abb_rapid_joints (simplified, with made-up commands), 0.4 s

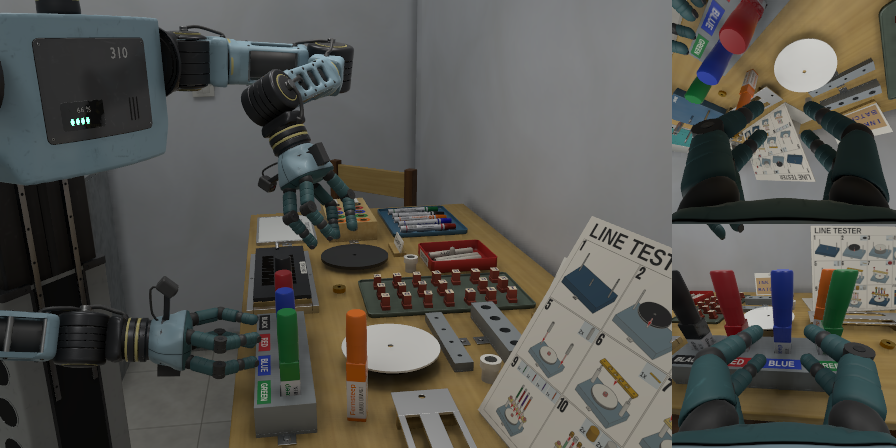R joints -7 41 -56 109 -103 -23 -147, 381 -25 89, 77 62 -12, 63 -78 0, 42, tips 18 -29 131, 19 29 131, -19 27 131, -19 -29 131. L joints 85 50 -97 133 51 -77 -8, 442 113 220, 50 -9 -86, 12 99 -3, 40, tips 18 28 131, 19 -28 131, -19 -28 131, -19 28 131. Torso joints 775. Base. Camera 865 -627 487, -47 84 -29, 88 48 -2
T_ROB_R: MoveAbsJ [-6.9,40.7,-56.3,109.4,-102.6,-22.9,-147.1], v10, fine, tool0;
T_ROB_R: g_MoveTo 41.7;
T_ROB_R: Set_thumb [18.4,-29.3,131.1];
T_ROB_R: Set_index [18.6,28.6,131.5];
T_ROB_R: Set_middle [-18.6,27.1,130.7];
T_ROB_R: Set_ring [-18.6,-28.9,130.7];
T_ROB_L: MoveAbsJ [85.3,50.3,-96.6,132.8,50.8,-76.7,-8.3], v10, fine, tool0;
T_ROB_L: g_MoveTo 39.9;
T_ROB_L: Set_thumb [18.5,27.7,130.7];
T_ROB_L: Set_index [18.6,-28.4,130.8];
T_ROB_L: Set_middle [-18.6,-27.8,131.0];
T_ROB_L: Set_ring [-18.6,27.8,131.1];
Set_torso [775.0];
Set_base [0.0,0.0,0.0];

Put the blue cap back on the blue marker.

T_ROB_R: MoveAbsJ [-15.7,54.5,-55.8,121.8,-104.3,-29.9,-145.3], v200, fine, tool0;
T_ROB_R: g_MoveTo 59.9;
T_ROB_R: Set_thumb [18.4,-38.2,130.9];
T_ROB_R: Set_index [18.6,37.9,131.4];
T_ROB_R: Set_middle [-18.6,37.4,131.2];
T_ROB_R: Set_ring [-18.6,-38.0,131.3];
T_ROB_L: MoveAbsJ [85.1,67.2,-95.1,136.1,51.4,-80.5,-4.1], v300, fine, tool0;
T_ROB_L: g_MoveTo 40.1;
T_ROB_L: Set_thumb [18.5,27.9,130.7];
T_ROB_L: Set_index [18.6,-28.0,130.8];
T_ROB_L: Set_middle [-18.6,-27.1,130.9];
T_ROB_L: Set_ring [-18.6,27.6,130.3];
